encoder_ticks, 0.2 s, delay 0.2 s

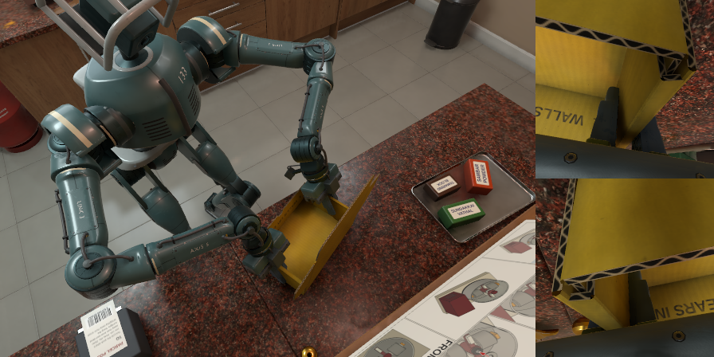R joints 86 33 -98 98 55 -70 74, 563 -117 25, 51 0 -86, 0 100 0, 9. L joints 86 34 -96 99 56 -70 73, 564 117 38, 52 -2 -85, 1 100 -2, 14. Torso joints 262. Base. Camera 713 -310 849, -37 41 -84, 79 62 -5
3022,2421,938,3167,2676,1253,2889,9,3032,2432,950,3178,2686,1254,2882,14,262,0,0,2048

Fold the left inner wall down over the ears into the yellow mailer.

3018,2422,935,3162,2675,1257,2886,5,3031,2431,949,3169,2692,1251,2872,5,262,0,0,2048
